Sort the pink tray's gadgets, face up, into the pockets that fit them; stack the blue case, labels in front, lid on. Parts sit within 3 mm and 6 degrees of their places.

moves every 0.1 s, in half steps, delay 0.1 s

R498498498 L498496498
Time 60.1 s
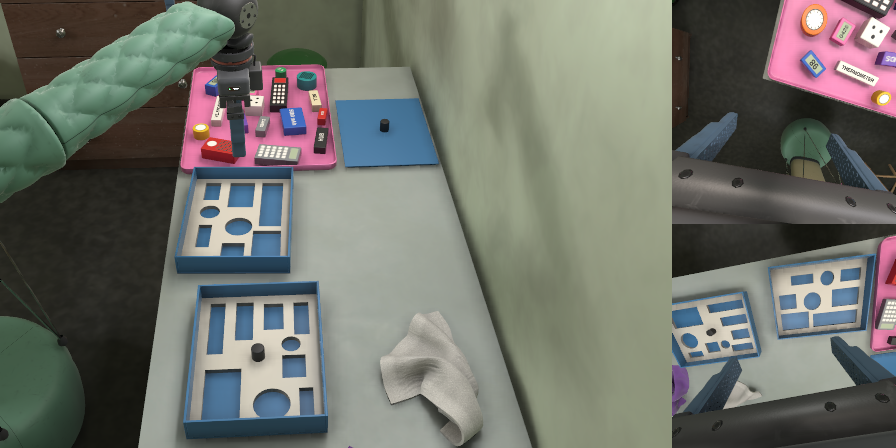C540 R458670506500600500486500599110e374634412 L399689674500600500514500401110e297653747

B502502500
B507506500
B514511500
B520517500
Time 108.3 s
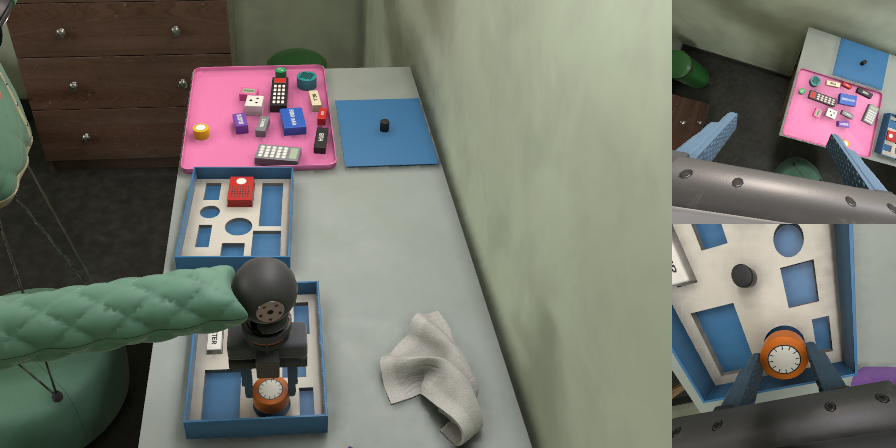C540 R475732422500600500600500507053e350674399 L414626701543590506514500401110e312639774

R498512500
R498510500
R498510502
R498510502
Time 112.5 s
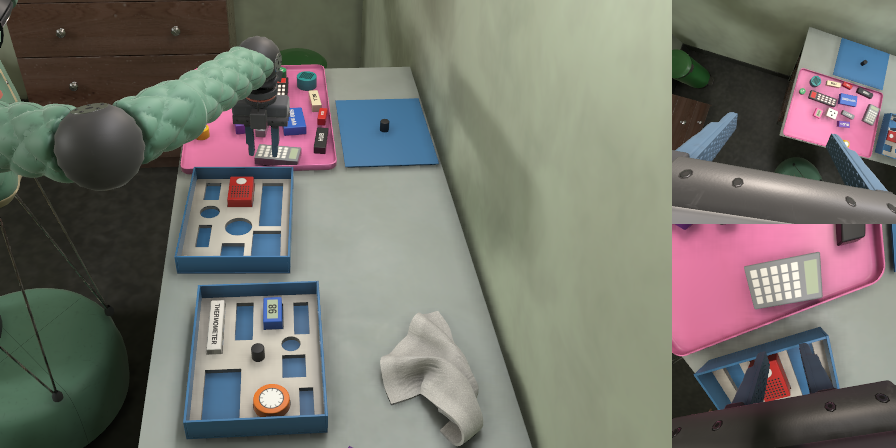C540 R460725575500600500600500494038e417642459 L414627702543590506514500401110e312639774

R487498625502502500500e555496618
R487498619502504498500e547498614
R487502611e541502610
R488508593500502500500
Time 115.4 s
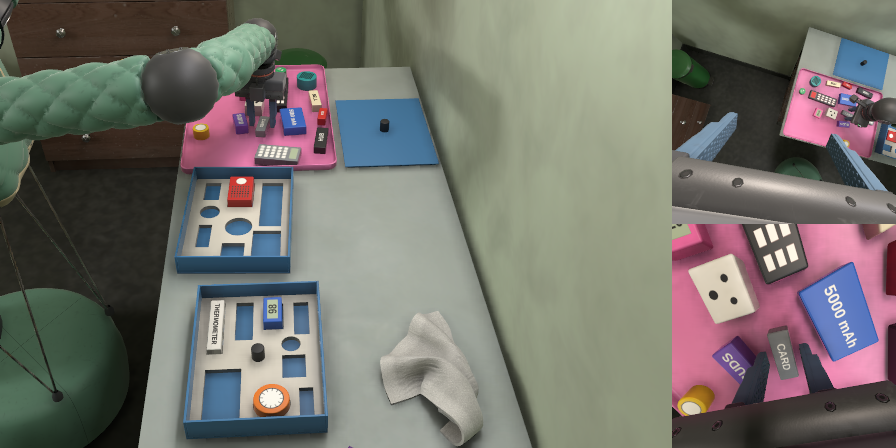C540 R455739620500600500599500488038e435645500 L413626702543590506514500401110e312639774

hold
hold
hold
hold
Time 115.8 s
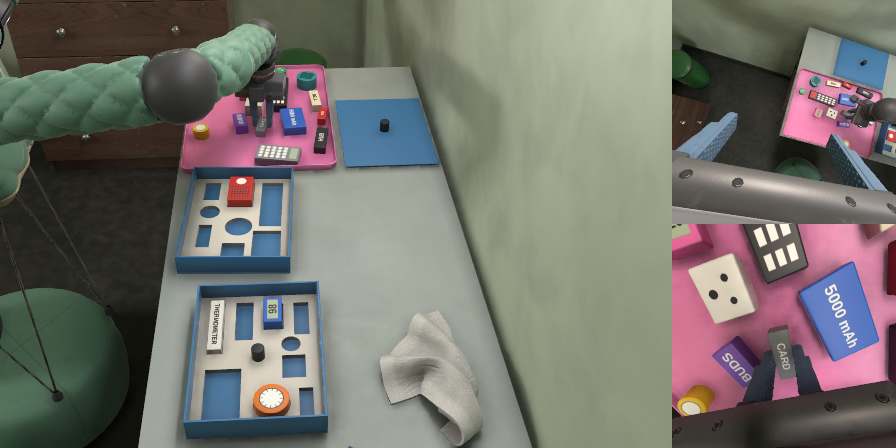C540 R455739620500600500599500488023e435645500 L413626702543590506514500401110e312639774

R500498496
hold
hold
hold
R498484498
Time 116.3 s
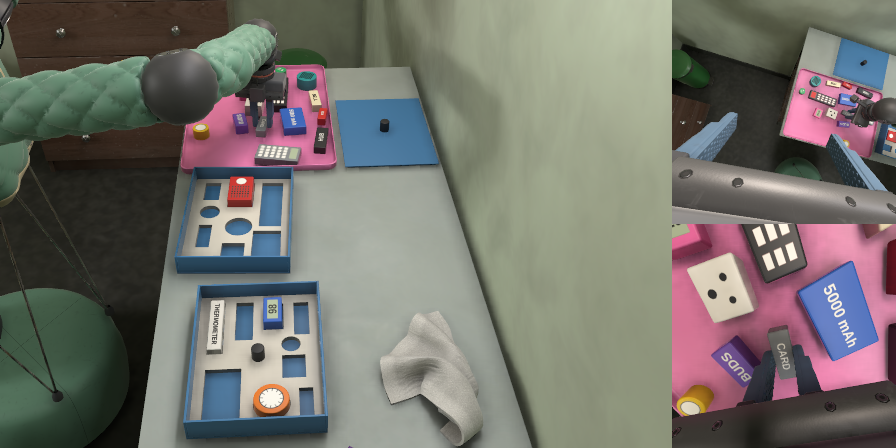C540 R456739619500600500599500488023e435645500 L413626702543590506514500401110e312639774

R498470498
R498456498
R498448494
R493446474500498500500
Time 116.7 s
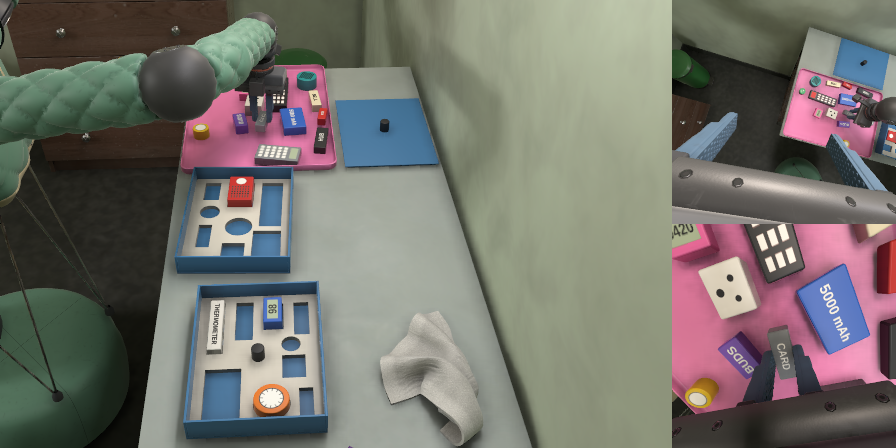C540 R456734619500600500599500488023e434643499 L414626702543590506514500401110e312639774

R486452447
R480466415500496500500e475488427
R477478389500494500500e466492403
R473490375e461506392
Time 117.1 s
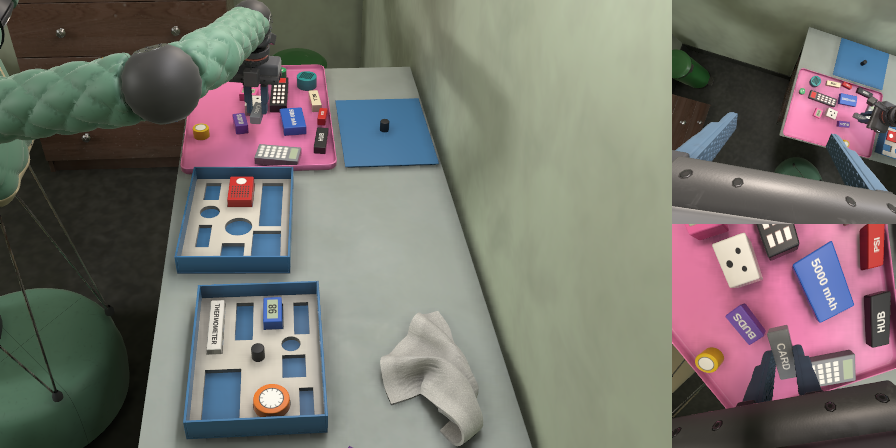C540 R453724609500600500600500490023e429638488 L414626702543590506514500401110e312639774

R471496375500496502500e455512392
R471500373498494502500
R471498371498494500500
R473498371500496500500e433526389
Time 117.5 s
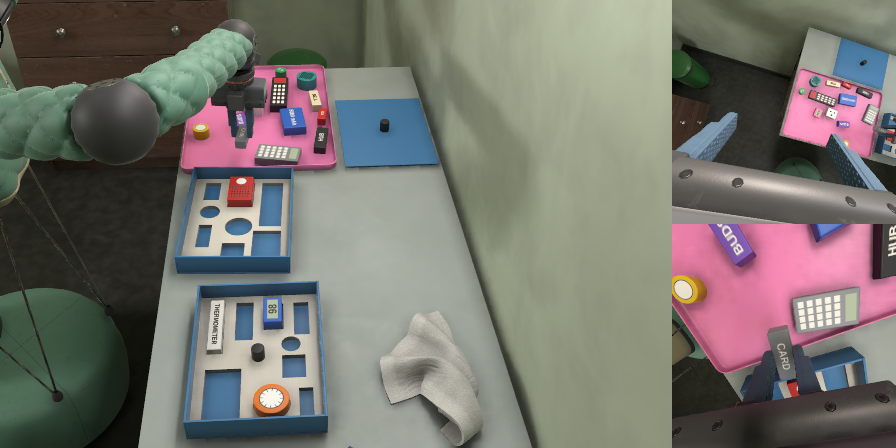C540 R447723581500600500600500494023e418639461 L413626701543590506514500401110e312639774

R471498371500496500500e427528393
R471498369498494500500e422532397
R473498371498494500500e416540399
R473500375500496502500e410542406
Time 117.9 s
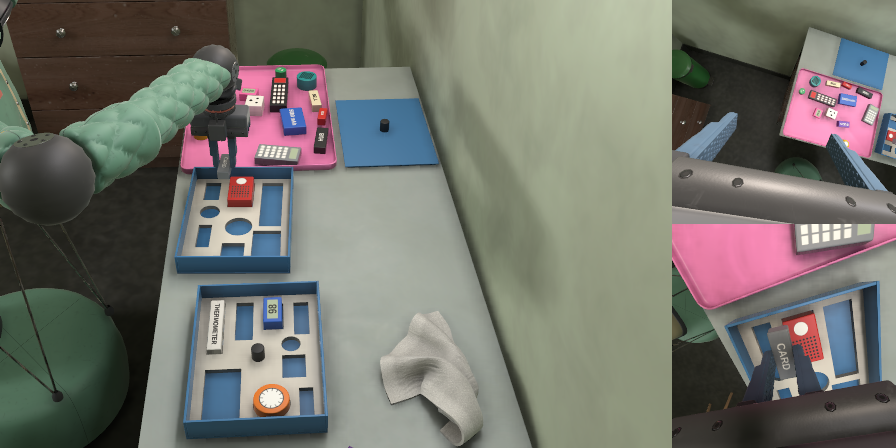C540 R441723554501600500600499498023e400645436 L413626701543590506514500401110e312639774

R475502383500496502500e412542418
R478506401498496500500e425538435
R483508423
R488512448498498500500
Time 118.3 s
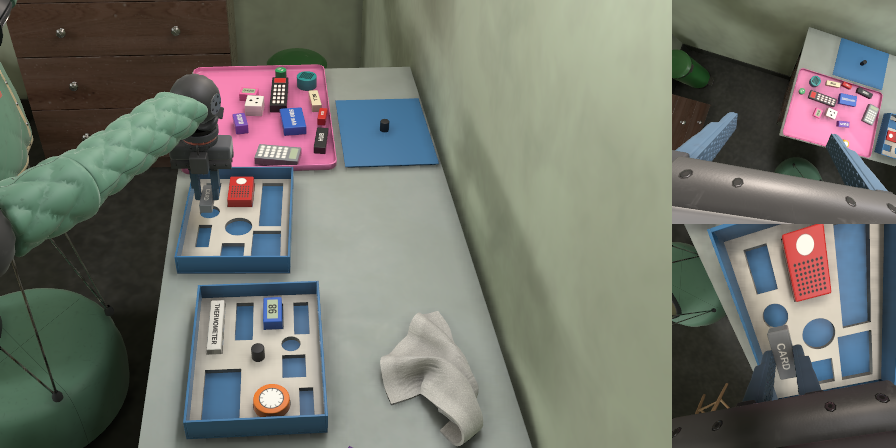C540 R436724529500600501600500501023e380654416 L413626701543590506514500401110e312639774

R493514470
R497508486
hold
hold
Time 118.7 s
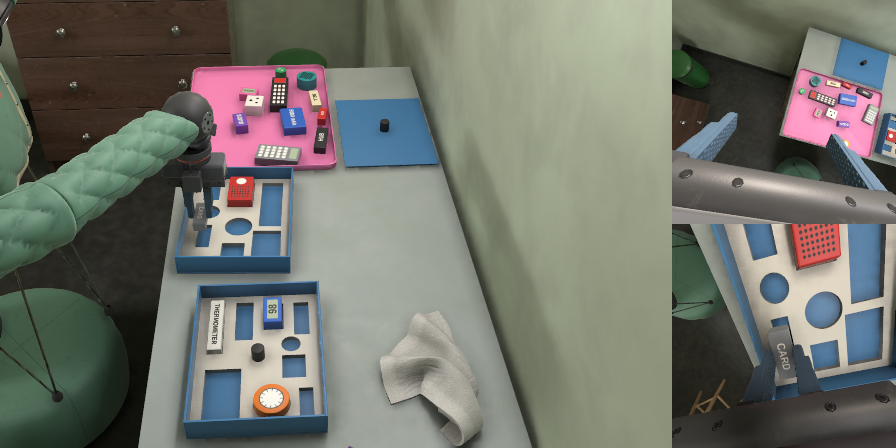C540 R434727521500600500600500502023e373659411 L414626701543590506514500401110e312639774

hold
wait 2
R498498502
hold
hold
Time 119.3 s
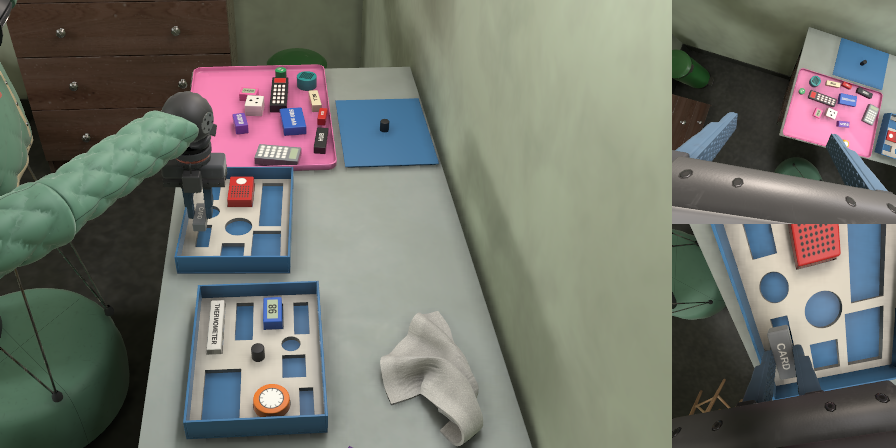C540 R434727521500600500600500502023e373659411 L414626701543590506514500401110e312639774

hold
R498508500500498500500
R498520502
R498528500
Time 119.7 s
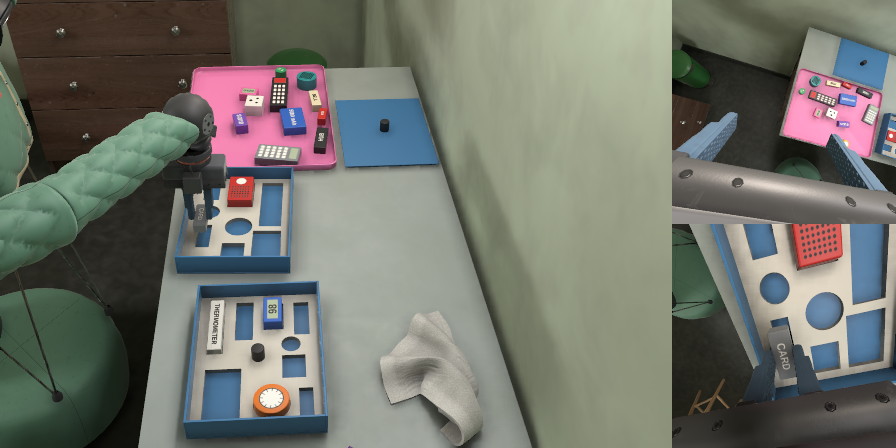C540 R434728521500600500600500503023e374659411 L413626701543590506514500401110e312639774

R498530500
R498526500
R498520500
R498514498
